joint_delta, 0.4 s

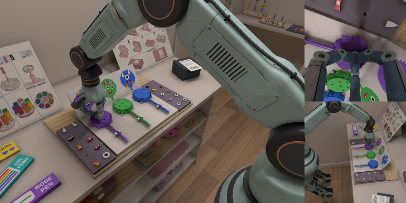R joints -3 44 82 -1 47 21, 566 30 60, -1 0 -100, 95 -30 -1, 0, tips 0 -7 133, 6 4 133, -7 4 133. Torso joints 272. Base. Camera 60 393 606, 44 -65 -62, -80 -59 4

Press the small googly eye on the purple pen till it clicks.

R499517495499491501519t500520484i476486474m525486474 B500500500
